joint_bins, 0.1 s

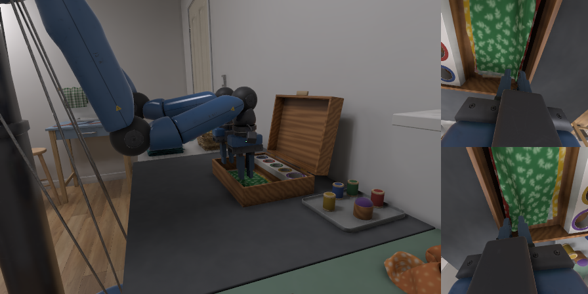R joints 2 10 98 0 -108 -82, 496 -231 69, 0 0 -100, 98 -18 0, 18. L joints -32 29 71 0 -99 -68, 524 -67 70, 0 0 -100, -98 17 0, 18. Torso joints 733. Base. Camera 107 -834 332, 44 87 -24, 89 -46 -4

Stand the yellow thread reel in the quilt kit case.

128 127 134 128 125 128 48 128 127 135 129 124 128 49 128 128 128 128
